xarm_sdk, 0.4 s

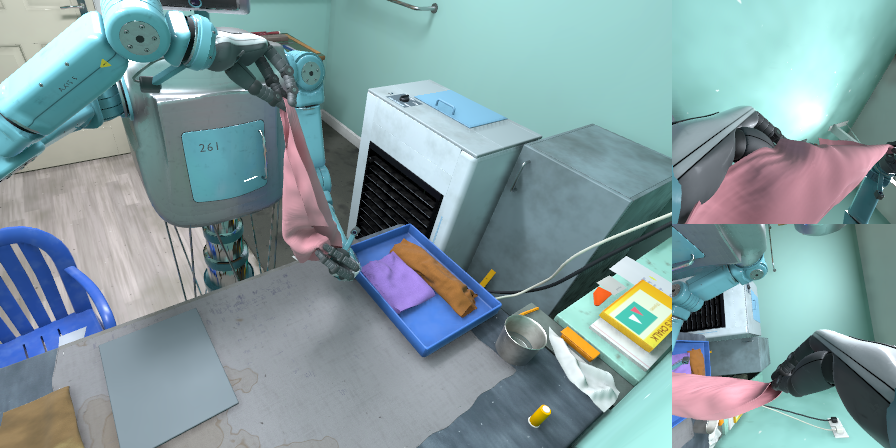R 423 7 574, 40 57 -72, -55 78 31, 0, tips 14 41 125, 21 49 125, 3 45 124. L 480 70 274, -13 -67 73, -99 3 -16, 0, tips 17 -40 125, 23 -50 126, 3 -45 125. Base. Camera 945 -253 814, -62 46 -64, 53 84 9
right.set_servo_cartesian([422.6, 7.3, 573.9, 156.6, 38.2, -160.0])
right.set_gripper_position(0)
right.move_thumb(14.1, 41.5, 124.7)
right.move_index(21.0, 49.4, 125.4)
right.move_middle(3.4, 45.2, 124.3)
left.set_servo_cartesian([480.1, 69.6, 274.2, -12.2, -41.8, 96.7])
left.set_gripper_position(0)
left.move_thumb(16.7, -39.7, 125.4)
left.move_index(23.0, -49.7, 125.5)
left.move_middle(3.2, -45.3, 124.8)
base.move(0.0, 0.0, 0.0)

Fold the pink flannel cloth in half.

right.set_servo_cartesian([441.6, -13.2, 557.1, 161.2, 53.4, -160.7])
right.move_thumb(17.6, 66.7, 113.6)
right.move_index(19.2, 32.5, 117.7)
right.move_middle(4.8, 38.1, 120.7)
left.set_servo_cartesian([507.4, 82.8, 275.2, -13.4, -46.1, 96.6])
left.move_thumb(18.2, -66.8, 113.8)
left.move_index(18.8, -33.0, 117.9)
left.move_middle(4.9, -38.4, 120.6)
